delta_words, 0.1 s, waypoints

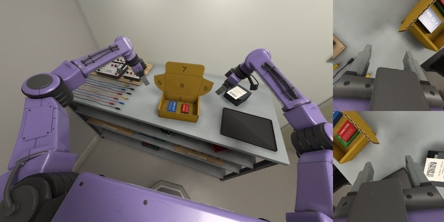R 312 451 496, -26 94 22, 68 2 73, 70. L -129 450 579, 32 94 11, 35 -1 -93, 70. Base. Head 13 53. Camera 1476, 0 80 60, 100 0 0

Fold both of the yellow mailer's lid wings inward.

R left 75 up 2 away 22 tipaway 0 L right 78 up 3 near 5 ccw 1 B500500501 E500500
